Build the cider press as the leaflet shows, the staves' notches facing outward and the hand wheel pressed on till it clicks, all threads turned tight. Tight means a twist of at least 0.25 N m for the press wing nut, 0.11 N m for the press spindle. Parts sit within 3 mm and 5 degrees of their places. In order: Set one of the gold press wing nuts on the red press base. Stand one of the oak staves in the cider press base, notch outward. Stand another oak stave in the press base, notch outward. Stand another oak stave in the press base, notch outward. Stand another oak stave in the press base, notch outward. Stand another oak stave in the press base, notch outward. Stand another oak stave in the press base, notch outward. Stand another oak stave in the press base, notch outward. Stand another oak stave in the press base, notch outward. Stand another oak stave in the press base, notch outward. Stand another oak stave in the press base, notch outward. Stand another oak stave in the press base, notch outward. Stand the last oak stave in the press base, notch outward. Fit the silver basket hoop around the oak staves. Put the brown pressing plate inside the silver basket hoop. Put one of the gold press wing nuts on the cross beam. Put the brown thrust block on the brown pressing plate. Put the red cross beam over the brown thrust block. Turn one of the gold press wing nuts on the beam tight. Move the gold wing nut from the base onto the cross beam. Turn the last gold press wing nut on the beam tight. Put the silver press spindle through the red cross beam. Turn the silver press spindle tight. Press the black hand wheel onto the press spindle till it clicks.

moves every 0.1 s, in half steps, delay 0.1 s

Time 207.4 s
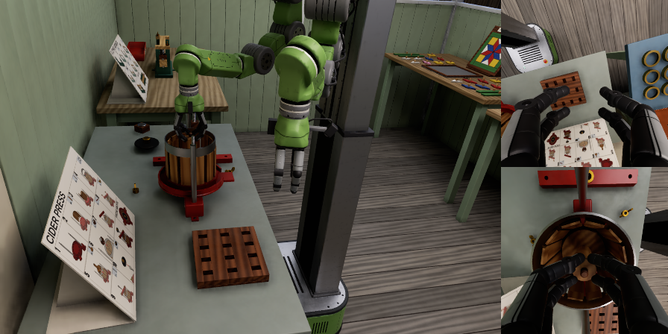C529 R456635544500600508598498520003t520494643i518512645m482518646r482481647e509580595 L524605430499600500492500400040t518528647i518472647m482471647r482528647e545568500

Rt499501499i500489495m500484494r500519492 Lt500494498i500509498m500508498r500492498
R500498504t499487503i500506500m500500499r500502498 Lt500497500i500503500m500504500r500496500
Rt499477503i500517501m500511500r500490499 Lt500496499i500505499m500504499r500496499
R500496504t499475503i500520502m500514500r500488499 Lt500494498i500509497m500509497r500491497
Rt499483501i500516502m500514501r500487500 Lt501500500i500501500m500500501r500500501
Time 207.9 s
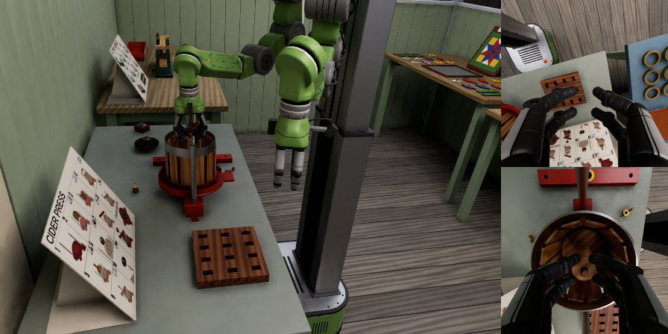C529 R456635544500600508598498520028t519477646i518521645m482523646r482477646e509580595 L524605430499600500492500400020t518518645i518482646m482482645r482518645e545568500

R502496502t499495501i500507501m500506501r500494501 Lt500498500i500504499m500504500r500496500
R502496502t499500500i500501500m500501500r500499500 Lt500503502i500495502m500496502r500504502
R502492502t500502500r500501500 Lr500503501
R502470502
R502446504t500499500i500502500m500501500r500499500 Li500498501
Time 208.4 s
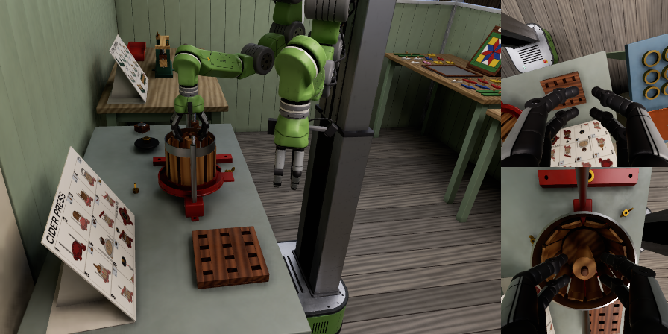C529 R455634544500600508598498520047t518468646i518531647m482532646r482468647e509580595 L524605430499600500492500400019t518518646i518483646m482483646r482517646e545568500

R498432510500502500500
R495432524500504500500
R482430557498512500500r500499500
R473432589498520500500 L498500506500502500500
R465440613498524498500 L480510517500510500500
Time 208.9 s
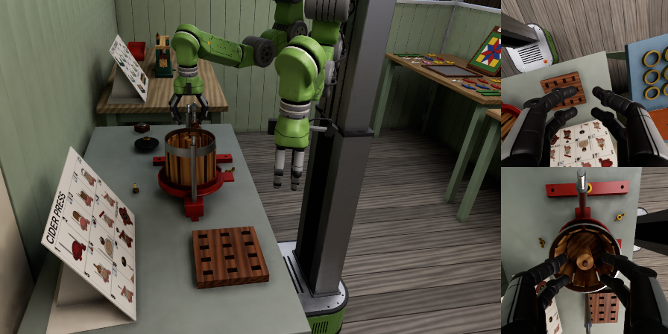C529 R454619549500600506599499517050t518467646i518533646m482532646r482468647e509573597 L524605430499600500492500400022t518519647i518481647m482481646r482519646e545568500

R462454627500526498500 L455526529500520500500
R464470633500530498500e505488542 L425544546500532500500e494514510
R466482637500530500500 L406558557498540500500
R470490639500530500500 L394564563498546502500
R476498641502530500500 L394566565500546502500
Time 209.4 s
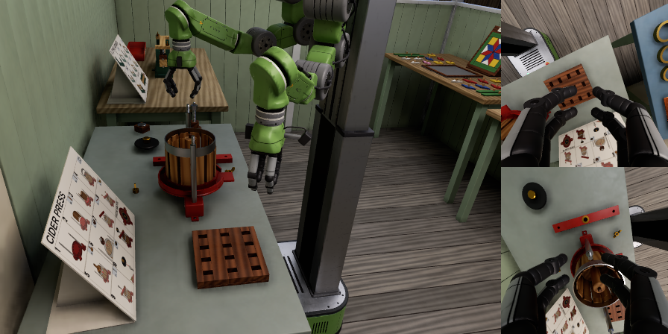C529 R445608580501600504600499493050t518467646i518533646m482532646r482467647e510569608 L510613438500600500472500404022t518519647i518481647m482481646r482519646e543572504

R482502643502530500500 L392564563500548502500
R488506642500530500500 L394566563500546502500
R496506642500528502500 L392564563500546502500
R506508642502528502500 L392566565500548502500
R514506642502528500500 L392566565498548504500
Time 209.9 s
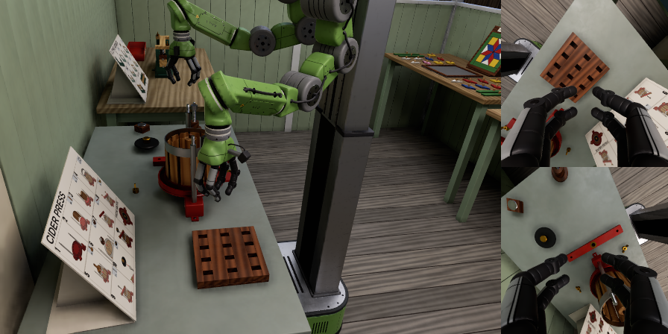C529 R440608615502600502595499468050t518467646i518533646m482532646r482467647e512569617 L483631454501600500436501423022t518519647i518481647m482481646r482519646e536580507

R522506641500528500500 L394566563498546504500
R532504639500526502500 L402558557500542504500
R542500637502526502500 L411550551500538502500
R552496632502524500500 L435538538500528502500
R560492630502522500500 L457524525500520504500
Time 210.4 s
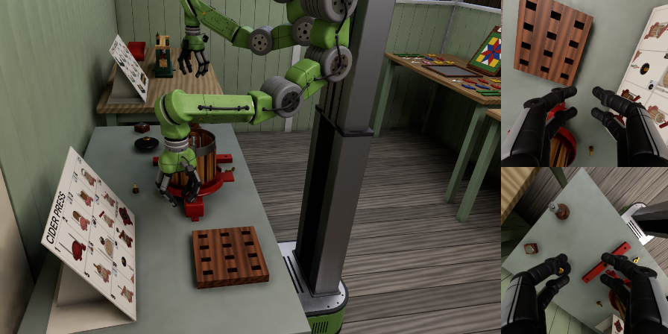C529 R446609650501600500585499447050t518467646i518533646m482532646r482467647e515570624 L457647469501600500412501453022t518519647i518481647m482481646r482519646e524584506

R568486626500522500500 L480510511500510504500e490514500
R574482620500522500500
R573480606502518500500 L502498500
R567478590502514500500
R550484565502510500500
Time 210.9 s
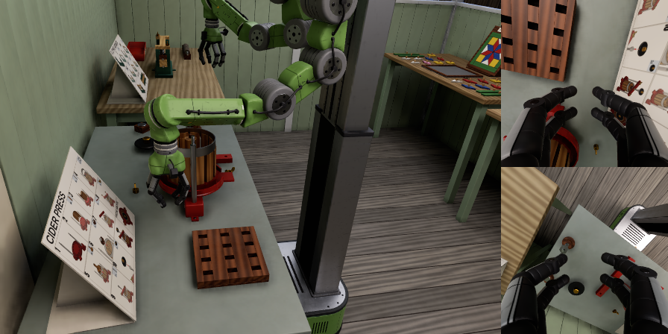C529 R462606680500600499573499432050t518467646i518533646m482532646r482467647e516567631 L451650472500600500408500461022t518519647i518481647m482481646r482519646e520586506

R533488543502508500500
R517494522
hold
R504498500
hold
